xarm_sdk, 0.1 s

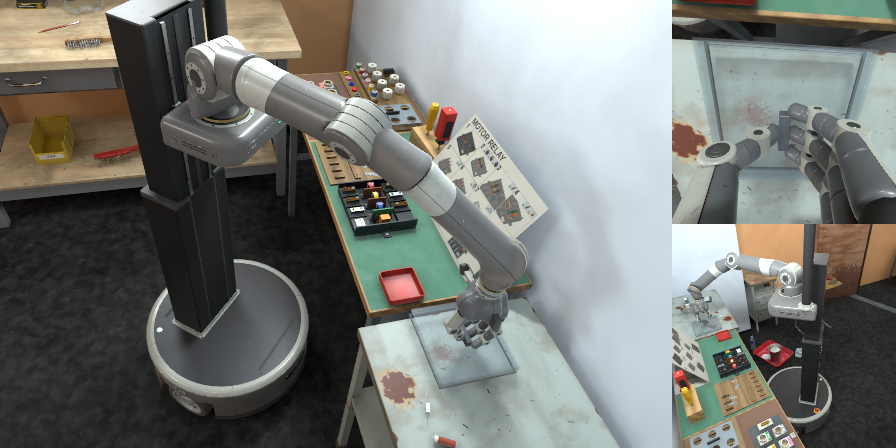R 775 -47 61, 0 0 -100, 75 67 0, 7, tips 0 -16 175, 30 13 178, 0 14 178, -30 13 178. Base. Camera 702 -803 1081, -26 65 -72, 89 45 9
arm.set_servo_cartesian([774.7, -46.6, 61.2, 180.0, 0.1, 131.8])
arm.set_gripper_position(39)
arm.move_thumb(0.0, -16.1, 175.3)
arm.move_index(30.3, 13.2, 177.8)
arm.move_middle(0.0, 14.2, 178.1)
arm.move_ring(-30.3, 12.5, 178.1)
base.move(0.0, 0.0, 0.0)

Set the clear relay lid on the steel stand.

arm.set_servo_cartesian([774.8, -46.6, 59.0, 180.0, 0.2, 131.8])
arm.set_gripper_position(0)
arm.move_thumb(0.0, 20.9, 153.2)
arm.move_index(30.3, -8.7, 167.8)
arm.move_middle(0.0, -9.7, 167.1)
arm.move_ring(-30.3, -10.2, 167.4)
